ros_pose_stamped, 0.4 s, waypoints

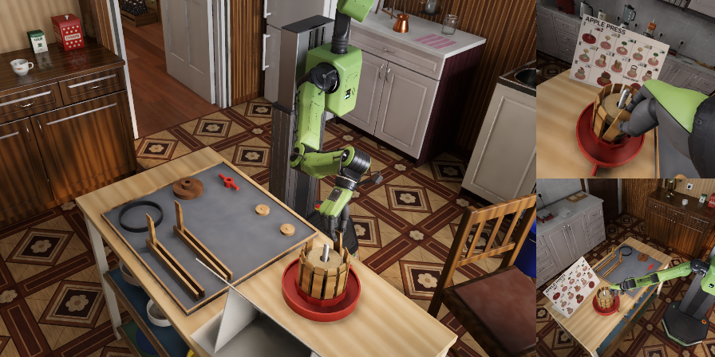R 542 -624 166, 27 -10 -96, -12 -99 7, 0, tips 15 36 124, 16 57 125, 7 44 67, -10 42 59. Base. Camera 1054 -1501 1093, -54 60 -59, 73 69 3
pose: {position: {x: 0.5420, y: -0.6242, z: 0.1663}, orientation: {x: 0.988, y: -0.056, z: 0.141, w: 0.041}}
gripper: {position: 0.0000}
thumb: {thumb_x: 0.0154, thumb_y: 0.0360, thumb_z: 0.1243}
index: {index_x: 0.0159, index_y: 0.0572, index_z: 0.1253}
middle: {middle_x: 0.0068, middle_y: 0.0438, middle_z: 0.0670}
ring: {ring_x: -0.0103, ring_y: 0.0417, ring_z: 0.0589}
base: {forward: 0.0000, left: 0.0000, turn_left: 0.000}

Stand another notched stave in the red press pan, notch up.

pose: {position: {x: 0.5418, y: -0.6231, z: 0.1612}, orientation: {x: 0.988, y: -0.062, z: 0.140, w: 0.032}}
gripper: {position: 0.0006}
thumb: {thumb_x: 0.0157, thumb_y: 0.0407, thumb_z: 0.1230}
index: {index_x: 0.0168, index_y: 0.0519, index_z: 0.1237}
middle: {middle_x: 0.0067, middle_y: 0.0438, middle_z: 0.0662}
ring: {ring_x: -0.0104, ring_y: 0.0425, ring_z: 0.0576}
base: {forward: 0.0002, left: 0.0000, turn_left: 0.001}
